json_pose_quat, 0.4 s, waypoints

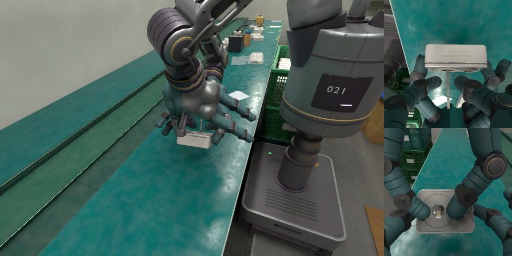R 475 -454 153, 89 5 -46, 8 -99 6, 108, tips 0 -74 232, 37 124 232, 0 62 234, -37 124 232. L 468 -437 191, -45 -5 -89, 13 -99 -1, 26, tips 0 28 232, 37 -164 206, 0 -26 235, -37 -164 206. Camera 952 -237 577, -72 -34 -61, -39 92 -6
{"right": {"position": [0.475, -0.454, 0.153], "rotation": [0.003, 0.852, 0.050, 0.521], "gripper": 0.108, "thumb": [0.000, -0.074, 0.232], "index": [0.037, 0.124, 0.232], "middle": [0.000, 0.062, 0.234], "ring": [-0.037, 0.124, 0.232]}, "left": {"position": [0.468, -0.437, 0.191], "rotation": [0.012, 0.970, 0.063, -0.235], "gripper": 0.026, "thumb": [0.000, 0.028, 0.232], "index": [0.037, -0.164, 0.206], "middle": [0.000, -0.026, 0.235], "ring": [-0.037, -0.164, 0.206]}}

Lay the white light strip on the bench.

{"right": {"rotation": [0.002, 0.853, 0.049, 0.520], "gripper": 0.094, "thumb": [0.000, -0.045, 0.229], "middle": [0.000, 0.021, 0.225], "ring": [-0.037, 0.125, 0.232]}, "left": {"position": [0.466, -0.437, 0.189], "rotation": [0.012, 0.970, 0.063, -0.234], "gripper": 0.016, "thumb": [0.000, 0.024, 0.232], "index": [0.037, -0.164, 0.207], "middle": [0.000, -0.021, 0.235], "ring": [-0.037, -0.164, 0.207]}}
